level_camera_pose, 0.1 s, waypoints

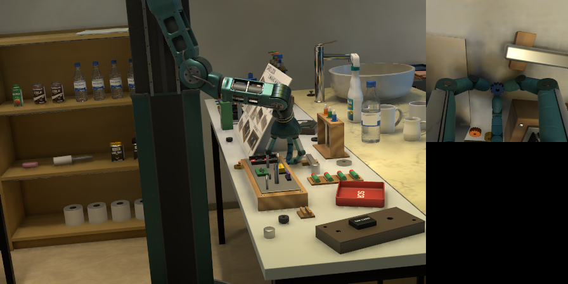R 202 551 1717, 0 100 0, -34 0 -94, 27, tips 0 -22 137, 19 11 136, -19 11 137. Base. Camera 1373, -2 26 97, 100 7 0
R550638679500600500466500406027t500500500i500500500m500500500 B500500500

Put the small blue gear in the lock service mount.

R550638679500600500468500405027i501500500 B501500499
